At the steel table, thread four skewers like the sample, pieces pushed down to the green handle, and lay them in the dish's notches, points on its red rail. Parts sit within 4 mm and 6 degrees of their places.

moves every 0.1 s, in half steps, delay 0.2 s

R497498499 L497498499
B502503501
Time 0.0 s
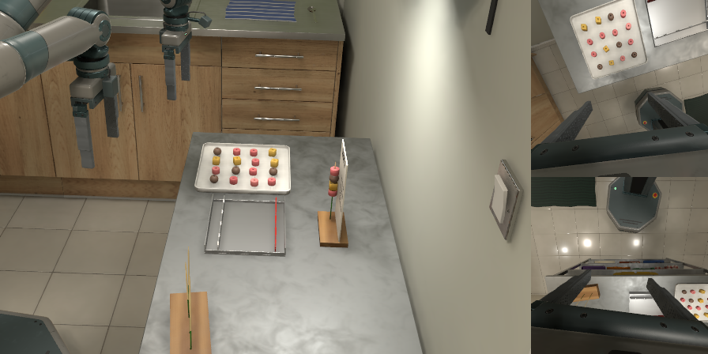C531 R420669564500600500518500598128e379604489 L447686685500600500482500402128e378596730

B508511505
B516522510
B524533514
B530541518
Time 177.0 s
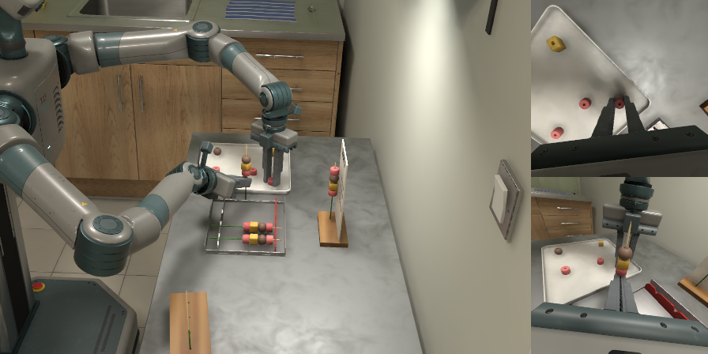C531 R497733641556543571578500438001e427693515 L514744659500600500578500438021e461664724

L480380483e490432489
L471374474e489432483
L466372468e488432477
L464374464e486434473
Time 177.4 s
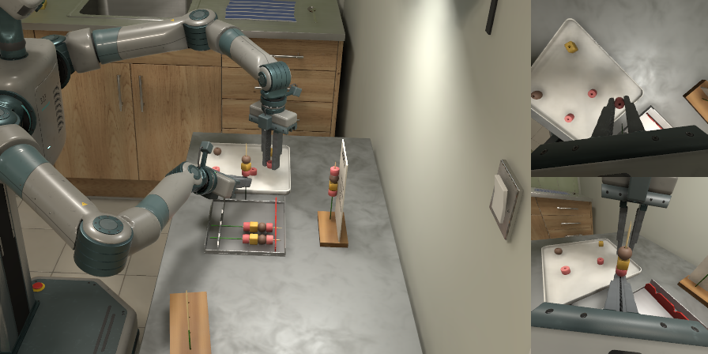C531 R497733641556543571578500438001e427693515 L512728657500600500578500438021e460655724

L459380458e486436467
L451394451
L446418447
L446448447
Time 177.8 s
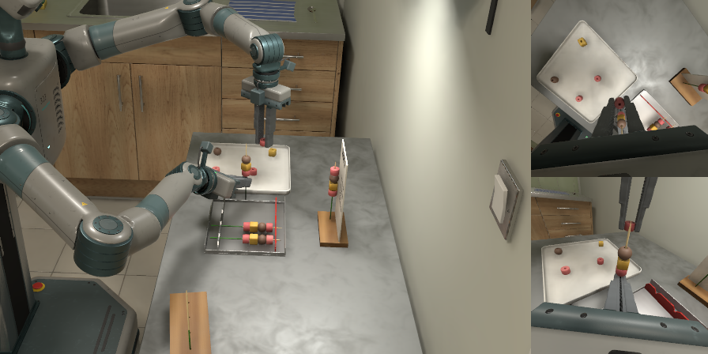C531 R497733641556543571578500438001e427693515 L507707651500600500578500438021e458643721

L457472459
L472488476
hold
hold
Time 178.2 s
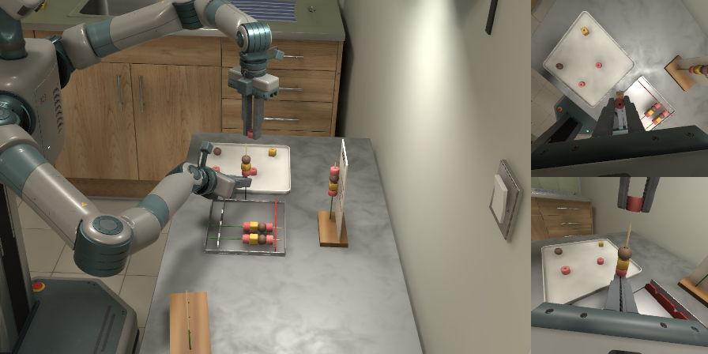C531 R497733641556543571578500438001e427693515 L499699642500600500578500438021e456636716

hold
L492500493498500501500
L486502485
L485504483
L487508488
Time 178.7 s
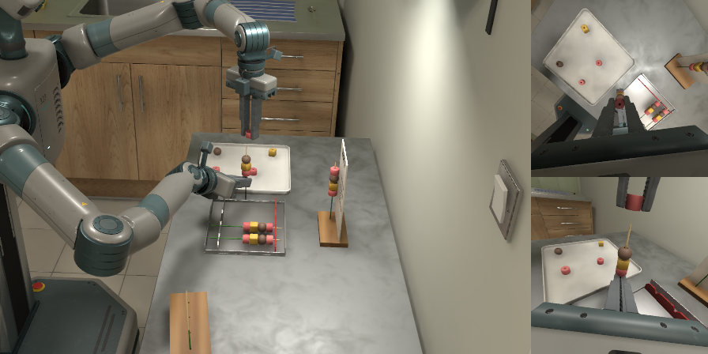C531 R497733641556543571578500438001e427693515 L498698641500600500578500438021e456636715

L493516495
L496524500
L496530502
L497530504
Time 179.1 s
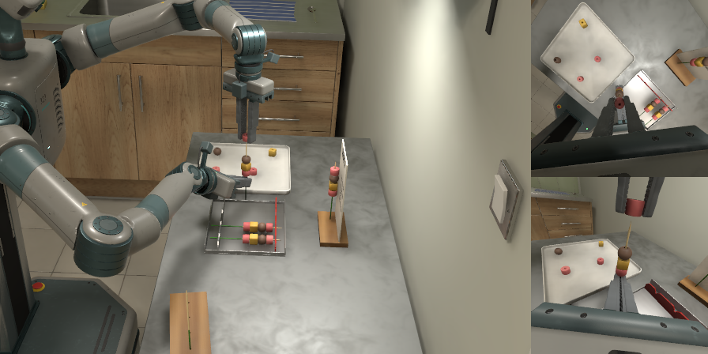C531 R497733641556543571578500438001e427693515 L496700638500600500578500438021e456637714

L496522502
hold
hold
hold
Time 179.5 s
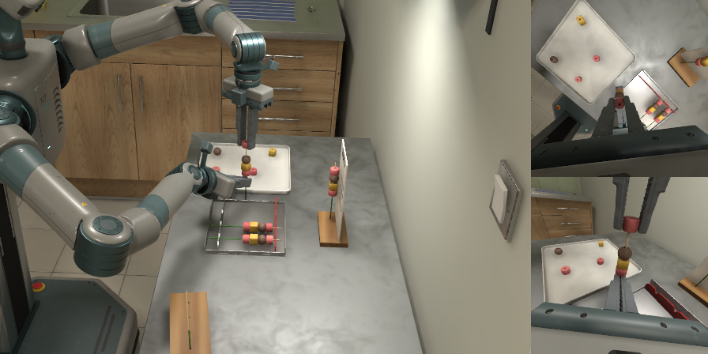C531 R497733641556543571578500438001e427693515 L496705639500600500578500438021e457639715

hold
L499498503
hold
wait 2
L498498501500500500510
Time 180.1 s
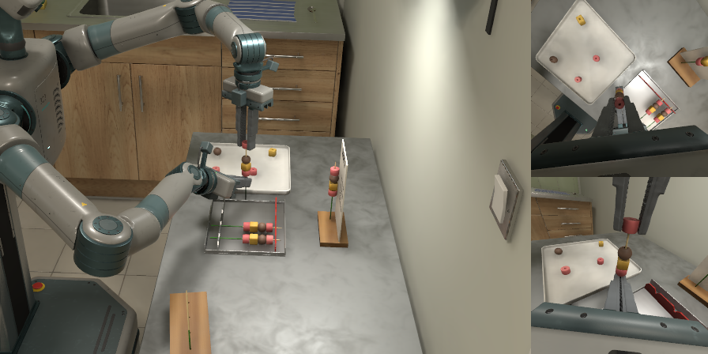C531 R497733641556543571578500438001e427693515 L496705639500600500578500438021e457639715

hold
hold
hold
L497492504
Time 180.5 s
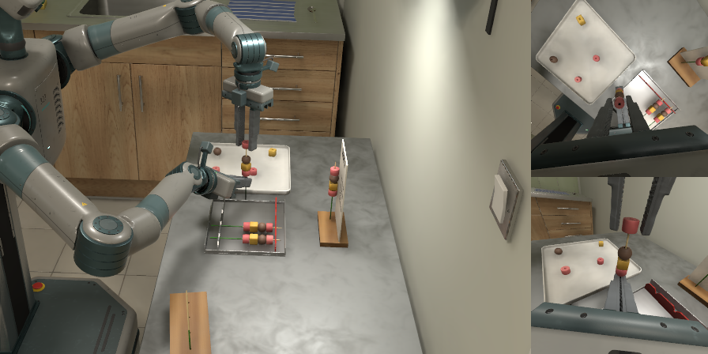C531 R497733641556543571578500438001e427693515 L496705638499600500578500438031e457639715

L499476503
L499464503
L498468501
hold
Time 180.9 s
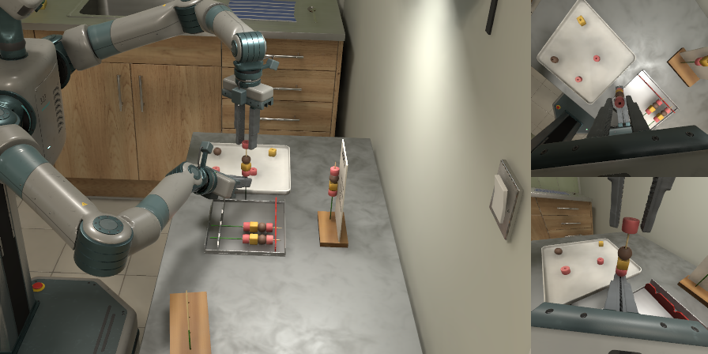C531 R497733641556543571578500438001e427693515 L496703639499600500578500438031e457639715

hold
hold
L499500503499500498477
hold
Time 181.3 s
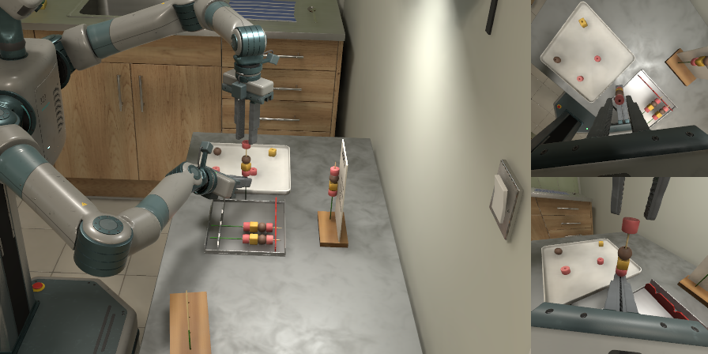C531 R497733641556543571578500438001e427693515 L496700638499600500578500438031e456637714

hold
hold
hold
L496510502
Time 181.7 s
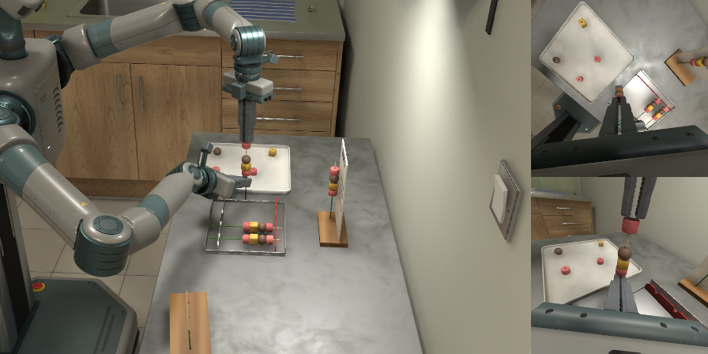C531 R497733641556543571578500438001e427693515 L496700638500600500578500438007e456637714

L496524502
L497536504
L499540503
L499544503501500502500
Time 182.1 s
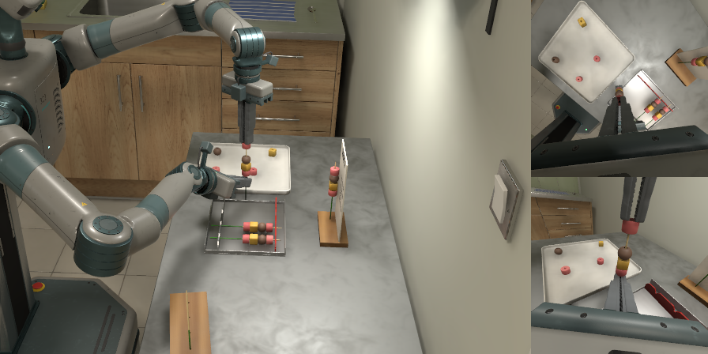C531 R497733641556543571578500438001e427693515 L496701638500600499578499438007e456638715

L502548504
L502552504
L502552504
L500552504
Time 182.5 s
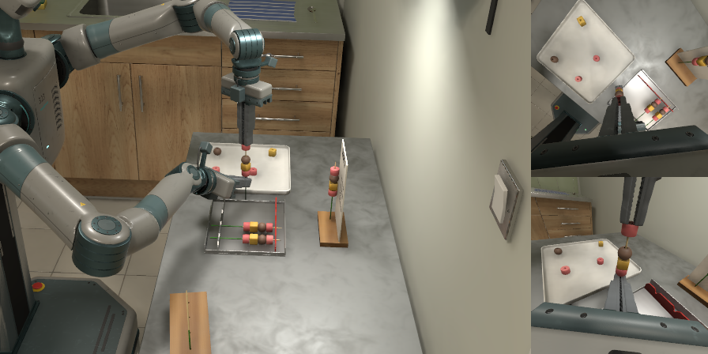C531 R497733641557543570578500437001e427694515 L495702638501600499578499438007e457639715

L500552504
L500552504
L500552504
L499554503
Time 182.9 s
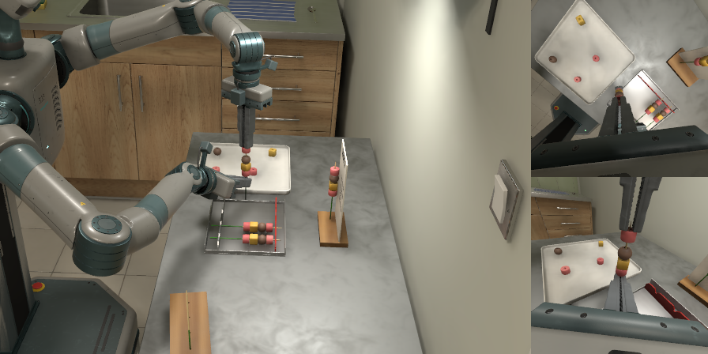C531 R497733641556543570578500437001e427694515 L495704638501600499578499438007e457640715

L499554503
L499554503
L500554504
L500554504e506522499
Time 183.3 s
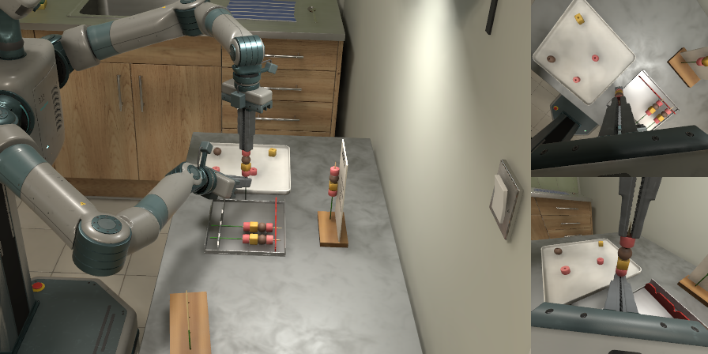C531 R497733641556543570578500437001e427694515 L496706638501600499578499438007e458641715

L500554504
hold
L499548503
L499522503
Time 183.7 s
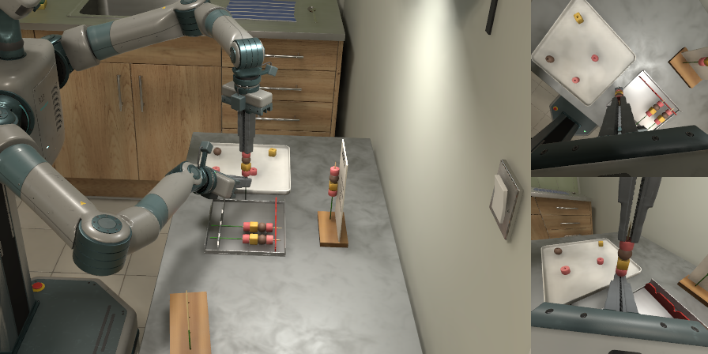C531 R497733641556544570578500437001e428693515 L496708639501600499578499438007e458642715

L499492503
L499482503
L497480504
L496482502
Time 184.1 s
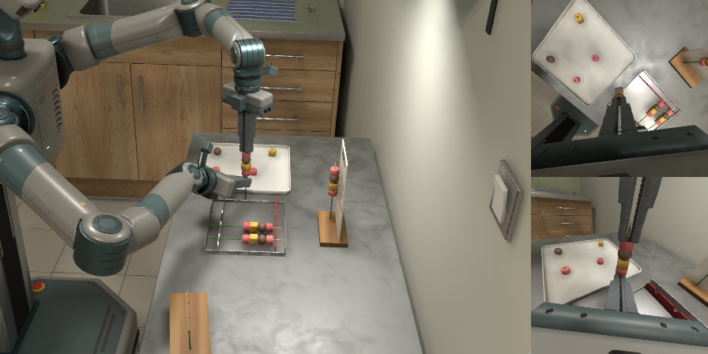C531 R497733641556544570578500438001e428693515 L496708638500600500578500438007e458642715

hold
hold
hold
L514498522500500500525
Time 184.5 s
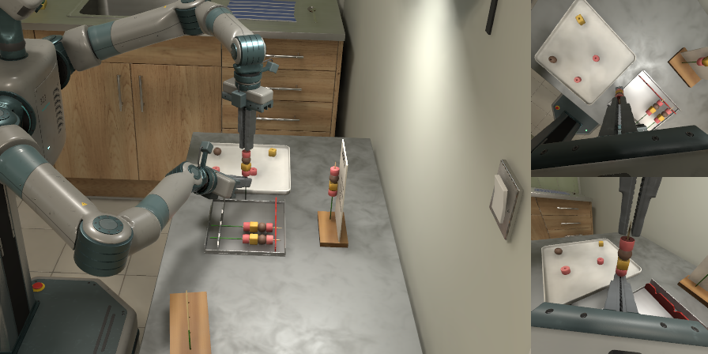C531 R497733641556543571578500438001e427693515 L496706639500600500578500438007e457640715

L526498543
L522510570
R499498503 L504526583e497514573
R498486501496502504500 L474544590e492514591
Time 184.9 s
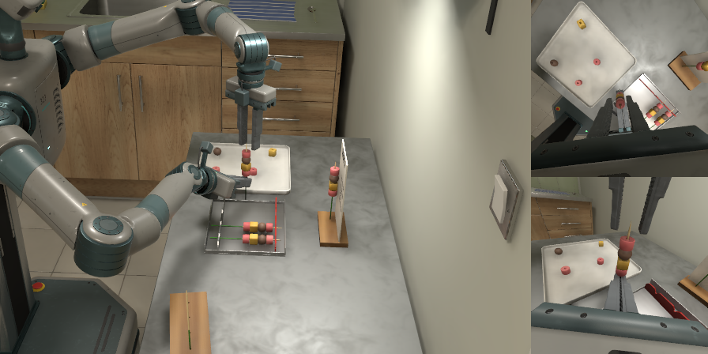C531 R497733641556543571578500438001e427693515 L498705641500600500578500438032e457641716

R498470501493506513500 L449556591
R497456499487514527500 L435564589
R496452496480520541500 L428568588
R494456488475526553500e550362546 L428568588e490526564
